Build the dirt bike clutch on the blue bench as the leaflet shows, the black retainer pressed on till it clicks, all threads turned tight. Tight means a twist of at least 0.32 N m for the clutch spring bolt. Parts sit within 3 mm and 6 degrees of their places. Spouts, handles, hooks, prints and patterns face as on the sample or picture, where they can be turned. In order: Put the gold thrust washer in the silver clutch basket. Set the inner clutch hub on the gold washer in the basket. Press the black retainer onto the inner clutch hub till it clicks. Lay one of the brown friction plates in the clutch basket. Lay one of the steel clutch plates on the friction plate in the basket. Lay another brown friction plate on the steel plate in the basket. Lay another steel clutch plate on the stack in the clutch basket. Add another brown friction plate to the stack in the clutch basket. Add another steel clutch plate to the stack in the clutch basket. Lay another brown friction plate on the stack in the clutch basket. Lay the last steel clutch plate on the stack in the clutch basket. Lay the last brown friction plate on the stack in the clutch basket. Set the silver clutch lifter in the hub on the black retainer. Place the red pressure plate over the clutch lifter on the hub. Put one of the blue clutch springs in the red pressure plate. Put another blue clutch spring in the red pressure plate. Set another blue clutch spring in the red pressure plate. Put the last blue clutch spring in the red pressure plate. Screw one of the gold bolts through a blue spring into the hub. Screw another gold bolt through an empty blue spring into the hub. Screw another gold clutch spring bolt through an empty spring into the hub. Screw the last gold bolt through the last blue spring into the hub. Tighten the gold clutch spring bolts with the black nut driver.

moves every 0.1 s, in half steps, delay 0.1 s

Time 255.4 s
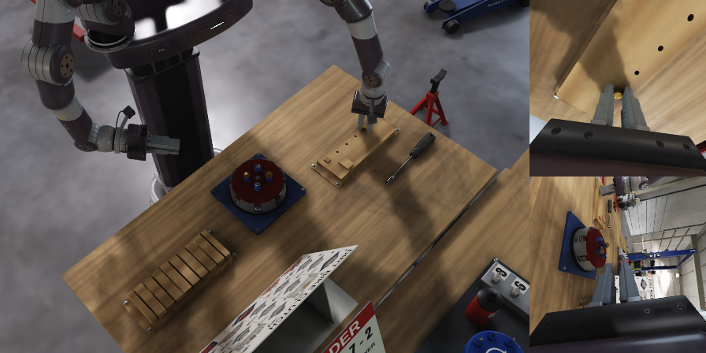C555 R438783473598521500521402499012e379703472 L570823521500600500404500527009e539706540

hold
hold
L497496501
L497484501
L496468501
L484452492
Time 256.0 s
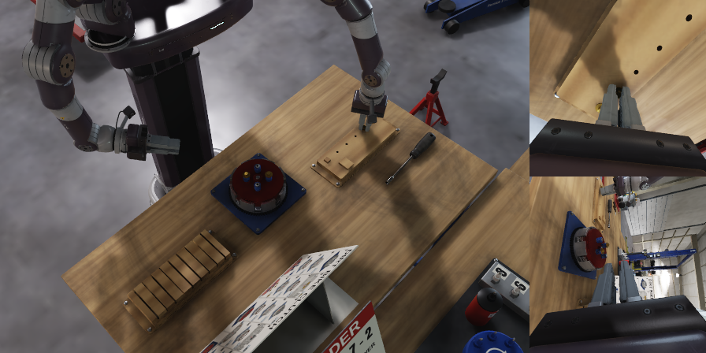C555 R438783473598521500521402499012e379703472 L570821521500600500404500527009e539703540

L465444484
L441442469500502500500
L419446458499504502500
L411450452499506502500
L407456451499506502500
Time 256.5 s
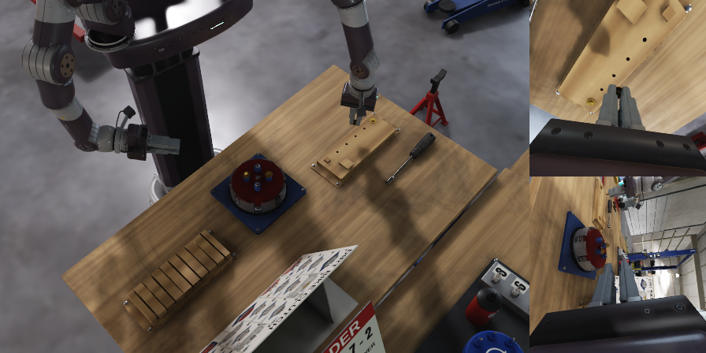C555 R438783473598521500521402499012e379703472 L556807513500600500404500528009e529686533

L405466450499506502500
L403478450
L401488449499504502500
L399494448499506502500
L402496447499506502500
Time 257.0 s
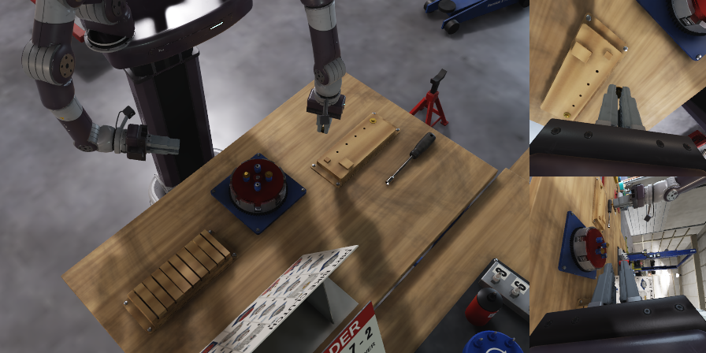C555 R438783473598521500521402499012e379703472 L530800499500600500406500533009e512679522

L402498447499504502500
L400496447499504502500
L399492448499506502500
L401488449
L404490448499504502500
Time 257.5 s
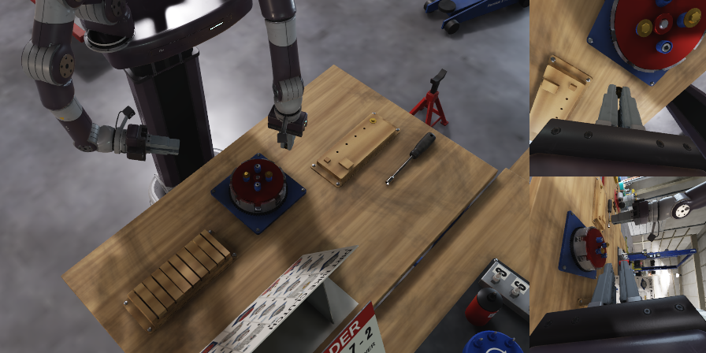C555 R438783473598521500521402499012e379703472 L504799484500600500407500537009e494679513

L420504456500504500500
L439520468
L467518485499502502500
hold
L499500502
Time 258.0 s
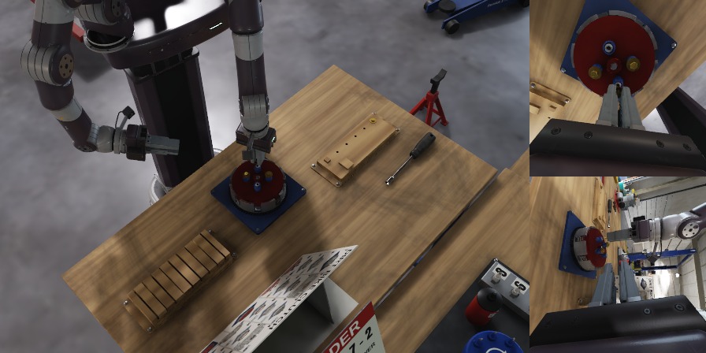C555 R438783473598520500520402499012e379703472 L488801475500600501408500540009e484683508

hold
hold
L500500500
L500502500
L501506503
